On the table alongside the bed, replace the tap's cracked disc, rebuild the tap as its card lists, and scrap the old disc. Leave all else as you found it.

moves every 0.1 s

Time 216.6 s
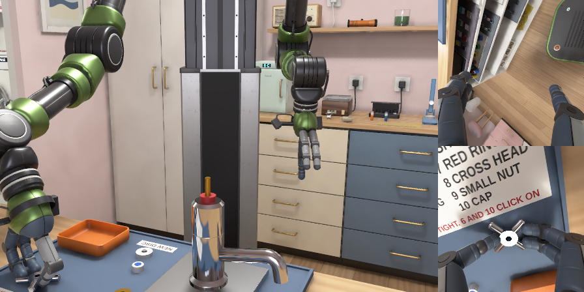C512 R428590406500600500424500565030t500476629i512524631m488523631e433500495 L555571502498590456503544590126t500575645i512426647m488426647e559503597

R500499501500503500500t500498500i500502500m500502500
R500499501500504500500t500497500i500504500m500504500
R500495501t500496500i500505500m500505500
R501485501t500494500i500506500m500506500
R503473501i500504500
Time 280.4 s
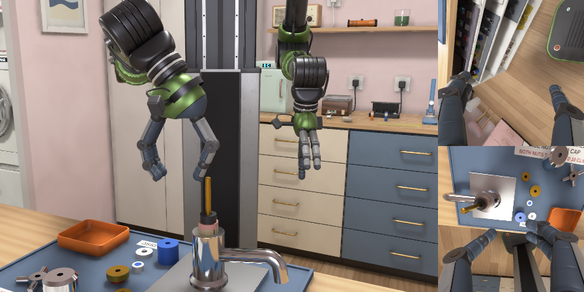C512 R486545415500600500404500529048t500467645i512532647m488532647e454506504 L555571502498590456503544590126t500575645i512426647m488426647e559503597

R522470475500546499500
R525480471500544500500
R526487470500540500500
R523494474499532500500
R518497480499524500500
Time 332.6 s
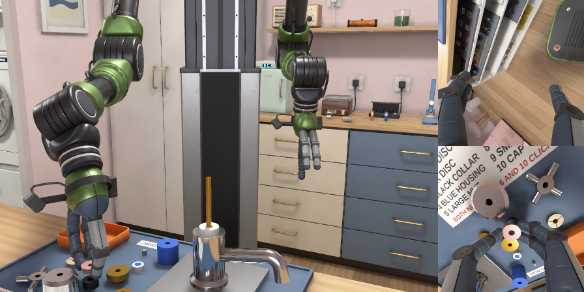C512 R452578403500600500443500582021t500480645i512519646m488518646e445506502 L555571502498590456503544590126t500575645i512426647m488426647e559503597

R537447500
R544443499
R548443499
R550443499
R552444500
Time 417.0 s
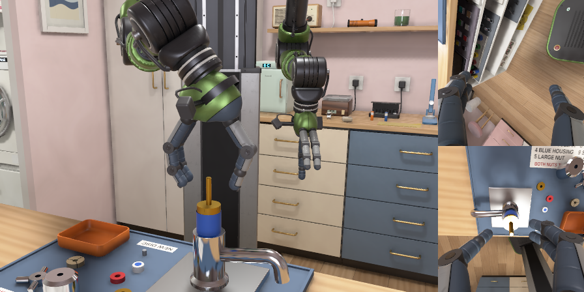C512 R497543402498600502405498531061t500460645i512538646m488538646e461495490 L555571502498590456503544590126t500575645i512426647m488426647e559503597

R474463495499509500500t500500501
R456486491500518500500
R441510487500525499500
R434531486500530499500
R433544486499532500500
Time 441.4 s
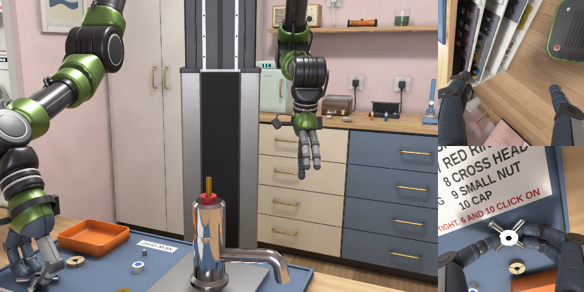C512 R428590407501600500424500565030t500477628i512524630m488524631e433500495 L555571502498590456503544590126t500575645i512426647m488426647e559503597

R501497501
R501494501
R501488501
R502482501
R510472500500501500500
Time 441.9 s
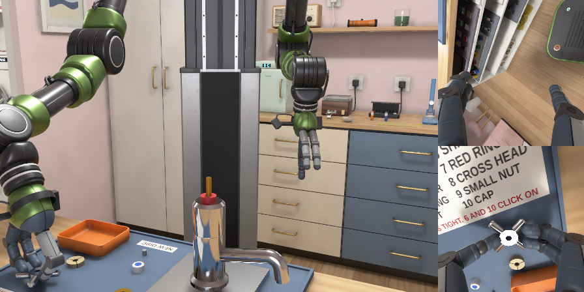C512 R429587407501600500424501565030t500477628i512524630m488524631e434501497 L555571502498590456503544590126t500575645i512426647m488426647e559503597

R524462499500503501500
R541455499500504501500
R554452498500505500500
R562451498500506500500
R565451498500506500500
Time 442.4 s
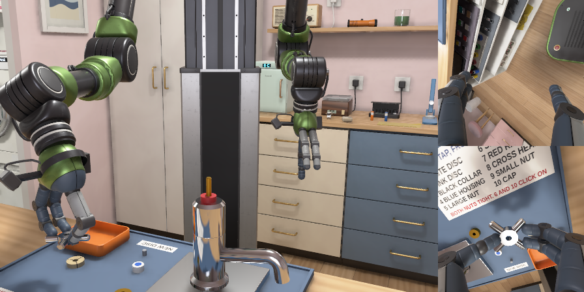C512 R445570406500600500428500569030t500477628i512524630m488524631e441506503 L555571502498590456503544590126t500575645i512426647m488426647e559503597

R566451498500506500500
R565452498500506500500
R565453498500506499500
R566454498500506499500
R567459498500506499500
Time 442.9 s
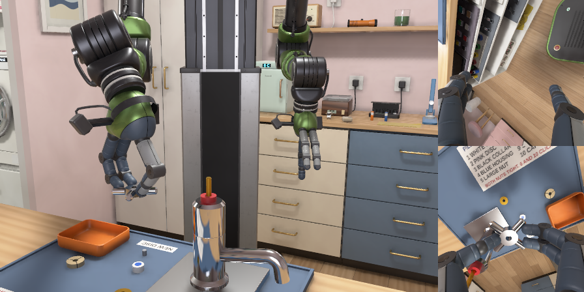C512 R472550404500600500434500575030t500477628i512524630m488524631e451506503 L555571502498590456503544590126t500575645i512426647m488426647e559503597

R568467497500506500500
R561479498500505500500
R550489498500504500500t500504499
R533496500
hold
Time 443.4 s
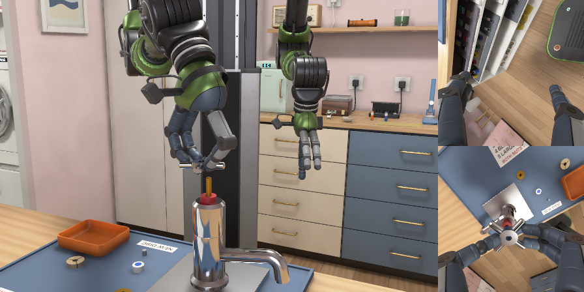C512 R495542403500600500440500580030t500477629i512524630m488524631e461502498 L555571502498590456503544590126t500575645i512426647m488426647e559503597

hold
hold
hold
hold
hold
R499499501
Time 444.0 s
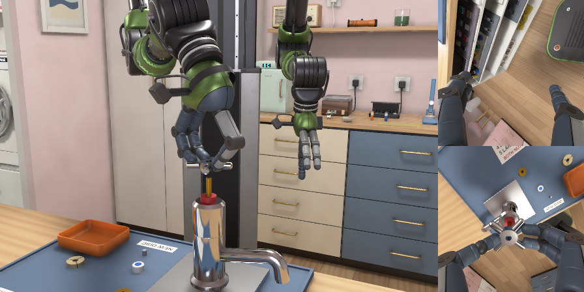C512 R497542403500600500440500580030t500477629i512524630m488524631e462501498 L555571502498590456503544590126t500575645i512426647m488426647e559503597

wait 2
R499503501
R499508501
R499510501
R499509501
hold
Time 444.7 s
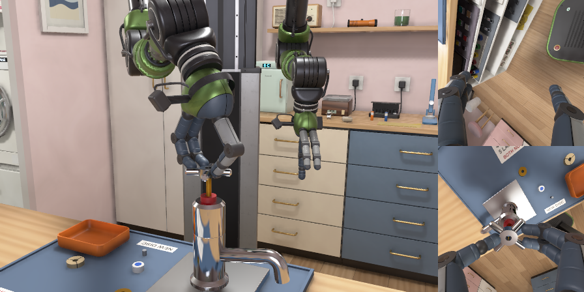C512 R497544403500600500440500580030t500477629i512524630m488524631e462502499 L555571502498590456503544590126t500575645i512426647m488426647e559503597

hold
hold
hold
R500507501
R500514501
R500518502
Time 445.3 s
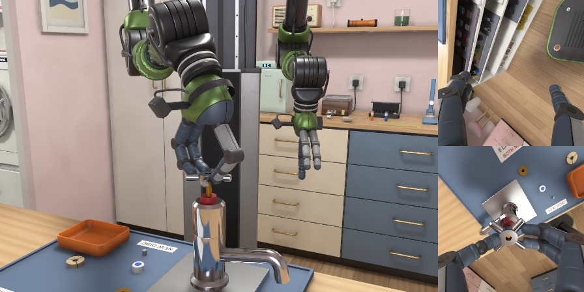C512 R497546403500600500440500580030t500477629i512524630m488524631e462502499 L555571502498590456503544590126t500575645i512426647m488426647e559503597

R500515502
R500509501
hold
hold
hold
R499499501500502500500t500503499i500496498m500496498
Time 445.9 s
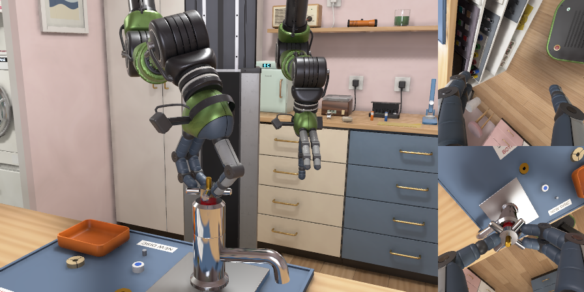C512 R497551403500600500440500580030t500477629i512524630m488524631e461502499 L555571502498590456503544590126t500575645i512426647m488426647e559503597

R499499501500503500500t500501500i500499500m500499500
R499499501500504500500t500499500i500501500m500501500
Rt500498500i500502500m500502500
R500497501499503500500t500497500i500504500m500504500
R500495501500503500500t500496500i500505500m500505500
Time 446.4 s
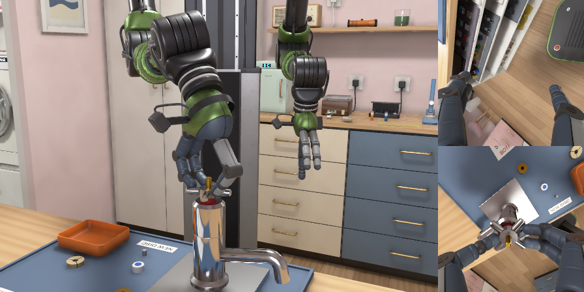C512 R497551403500600500443500582034t500474629i512525631m488526631e462502500 L555571502498590456503544590126t500575645i512426647m488426647e559503597

R500490502500503500500t500494500i500505500m500505500
R499485501i500504500
R499482501m500502500
R499482501
R500487501
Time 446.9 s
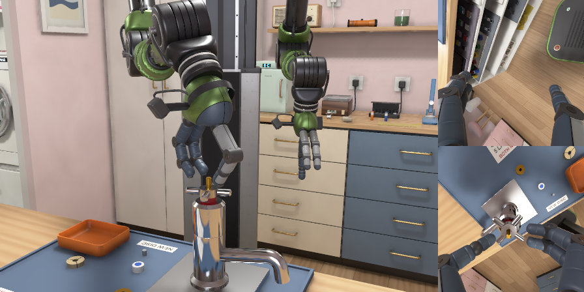C512 R497546403500600500445500584045t500468629i512531631m488530631e462502499 L555571502498590456503544590126t500575645i512426647m488426647e559503597

hold
hold
hold
hold
Rt500498502i500502502m500502502
Rt500488511i500511510m500511510
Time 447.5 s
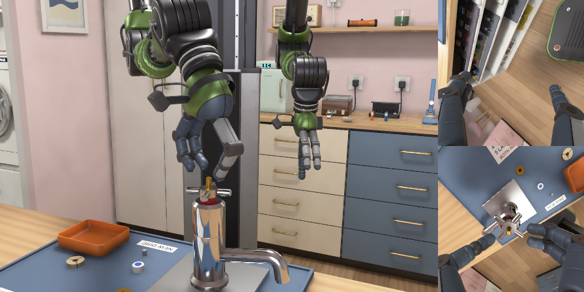C512 R497544403500600500445500584048t500467631i512532632m488532632e462502499 L555571502498590456503544590126t500575645i512426647m488426647e559503597

Rt500473517i500526516m500527516
Rt500464514i500532514m500532514
Rt500470506i500527507m500527507
Rm500514501
Rt500493499i500509499m500509499
